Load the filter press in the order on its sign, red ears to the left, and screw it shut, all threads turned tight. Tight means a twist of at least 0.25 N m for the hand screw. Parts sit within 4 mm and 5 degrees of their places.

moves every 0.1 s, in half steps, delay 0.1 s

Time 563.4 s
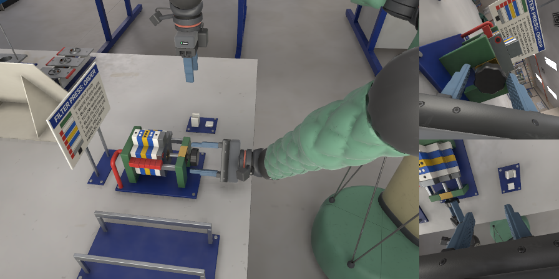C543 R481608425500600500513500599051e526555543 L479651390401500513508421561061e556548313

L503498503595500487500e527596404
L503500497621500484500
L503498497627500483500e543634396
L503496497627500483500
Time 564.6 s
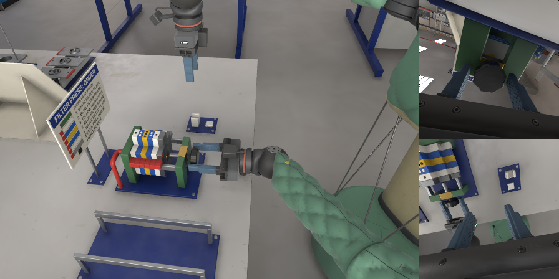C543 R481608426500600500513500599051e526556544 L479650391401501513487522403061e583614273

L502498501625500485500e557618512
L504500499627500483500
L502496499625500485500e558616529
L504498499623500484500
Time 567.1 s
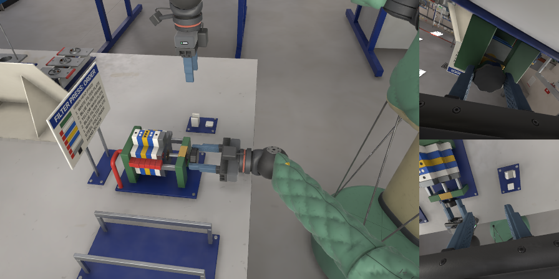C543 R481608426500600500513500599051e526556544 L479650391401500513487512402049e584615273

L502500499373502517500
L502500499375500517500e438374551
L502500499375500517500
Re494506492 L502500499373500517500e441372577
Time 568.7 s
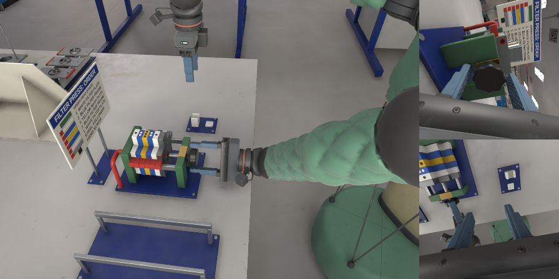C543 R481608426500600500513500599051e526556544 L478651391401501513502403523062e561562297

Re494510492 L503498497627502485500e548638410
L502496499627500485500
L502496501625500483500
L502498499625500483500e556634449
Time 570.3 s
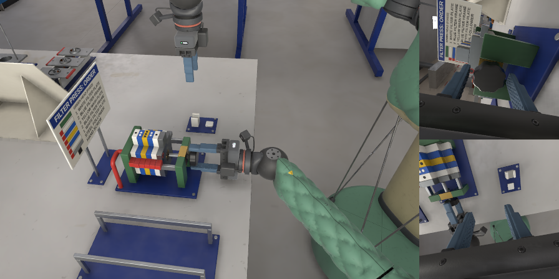C543 R481608426500600500513500599051e526556544 L479651391401500514502600509062e605656280

L502496501504500501460
L502498501500500500490
L502498501500500500490
L502498499500500500490
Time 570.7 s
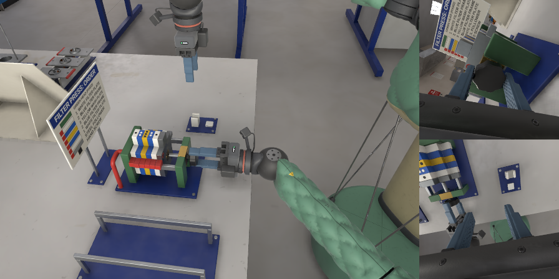C543 R481608426500600500513500599051e526556544 L479651391401500514503597522048e607659281

hold
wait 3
L502498501450500507500
L502498501401500514500e445412468
L502498501375500517500
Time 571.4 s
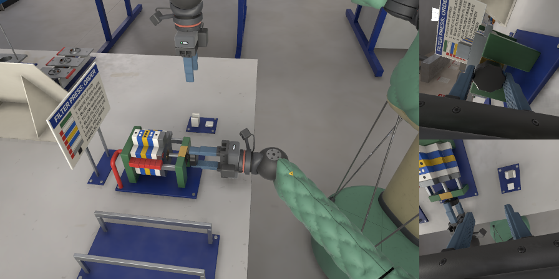C543 R481608426500600500513500599051e526556544 L479650391401500514500600500048e606656280

L501498502375500517500e432386475
L500498500375502517500
L500498500372502519500e432376490
L500498500372502519500
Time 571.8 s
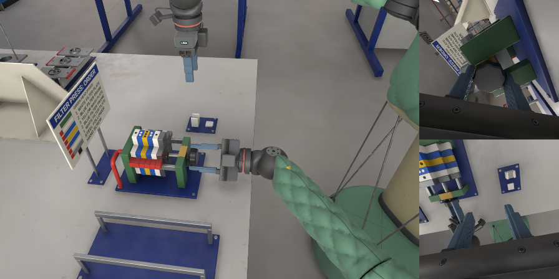C543 R481608426500600500513500599051e526556544 L479650391401500513490563423048e593633274

L500500500373502517500e435378509
L500500500375502517500
L500500500375502515500e438380530
L500500500373500517500
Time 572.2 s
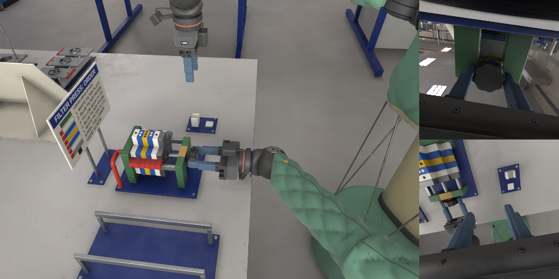C543 R481608426500600500513500599051e526556544 L478650391401500513487468406048e577602276

L500500500375500515500e438374551
L501500498373500517500
Re494506492 L501500498373500517500e442374575
L501500498373500517500
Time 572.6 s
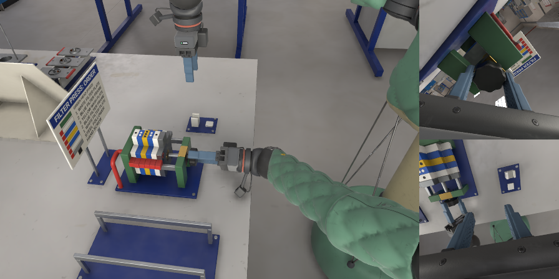C543 R481608426500600500513500599051e526556544 L478650391401500513494410456048e569583283

L501498498375500515500e449378602
Re494502490 L501498498375500515500
L501498498382500515513
L501498498425500508500
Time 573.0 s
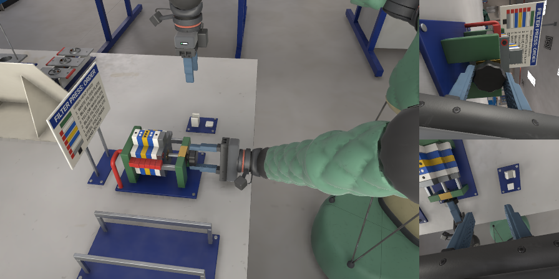C543 R481608426500600500513500599051e526556544 L478651391401499513506409541048e558557303

L501496496468500504500
hold
L502496499509500498500
L501498502550500493500
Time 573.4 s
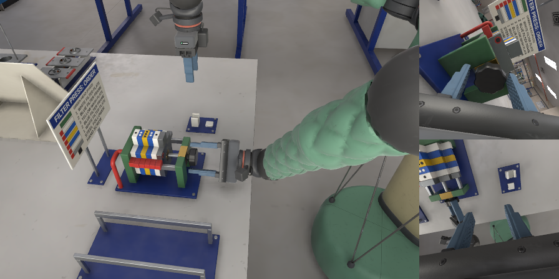C543 R481608425500600500513500599051e526555544 L478651390401500513508420560061e556548312

L503498503595500487500
L503500497621500484500e537626388
L503496497625500483500
L502496499627500483500
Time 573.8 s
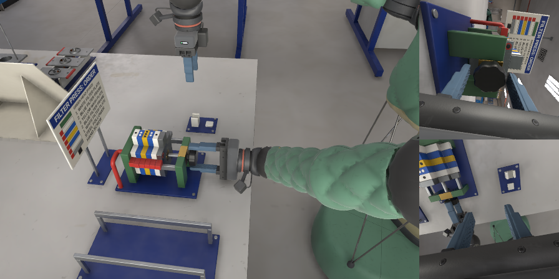C543 R481608426500600500513500599051e526555544 L478651391401501513498401489061e563569292

L502496501625502485500e552640423
L502498499627502485500e552634440
L502498499625500485500
L504498499625500485500
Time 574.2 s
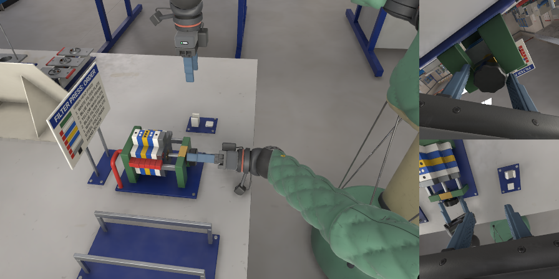C543 R481608426500600500513500599051e526556544 L478651391401501513488447416061e574595278

L502498499625500485500e557632472
L503496497625500485500
L502496499623500484500e555620495
L504498499625500485500
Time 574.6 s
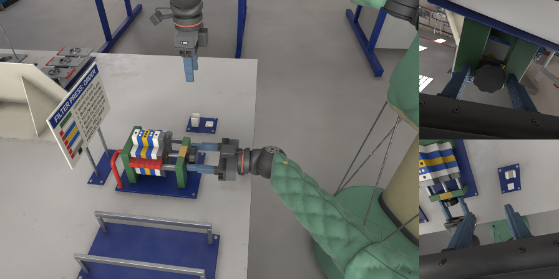C543 R481608426500600500513500599051e526556544 L478651391401501513488533406061e586621273

L504496501625500485500e557618512
L502500499625500485500
L502498499625500485500e558616529
L502498499623500484500
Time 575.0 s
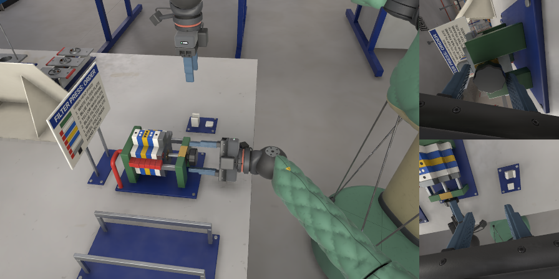C543 R481608426500600500513500599051e526556544 L478651391401501514494590456061e596639275

L502496499618500485460e558608545
L502498499575500492460
L504498499530500498460
L502498499504500499460
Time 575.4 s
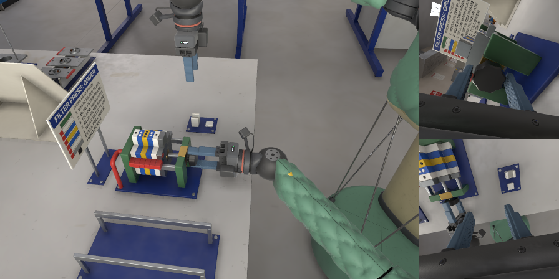C543 R481608426500600500513500599051e526556544 L478651391401500514503598521049e607658282

L502498499500500500490
L502498499498500499490
L502498499498500499490
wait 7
L502498501455500506500
L502498501411500513500e448418469
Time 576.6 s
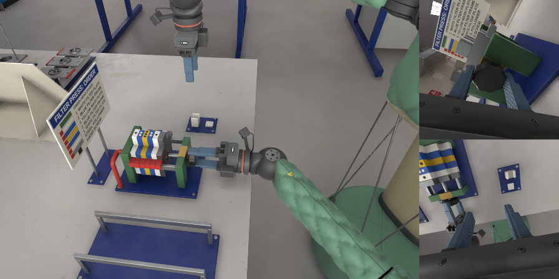C543 R481608426500600500513500599051e526556544 L478651391401500514503598519049e607659282

L502498501390500515500
L502498501386500516500e437394472
L502498501386500516500
L502498501386502516500e441394488
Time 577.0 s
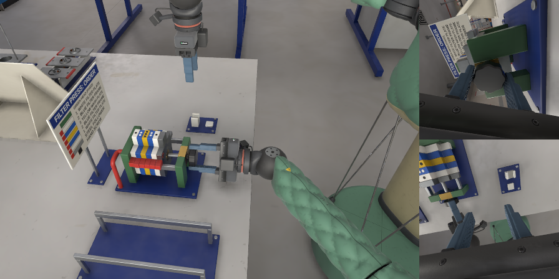C543 R481608426500600500513500599051e526556544 L478650391401500513492583445049e597641275

L502498501386502514500
L502498501386500514500e441390502
L502500501388500515500
L502500501386500516500e440390521
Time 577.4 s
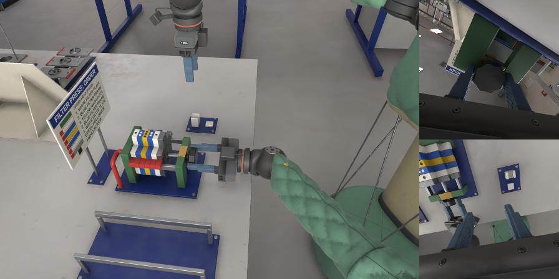C543 R481608426500600500513500599051e526556544 L478650391401500514487518402049e585619273

L502500499386500516500
L502500499392500514500e447396533
L502500499408500512500
L502498499425500508500
